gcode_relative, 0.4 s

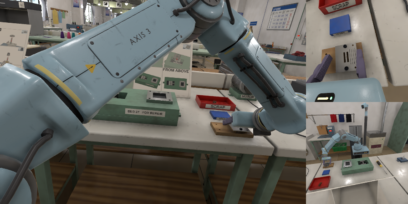R 503 -492 32, 81 1 -59, 1 -100 0, 66. Base. Camera -56 -173 298, 93 -1 -36, 3 -100 8

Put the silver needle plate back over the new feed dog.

G91 G1 X0.3 Y0.2 Z-1.6
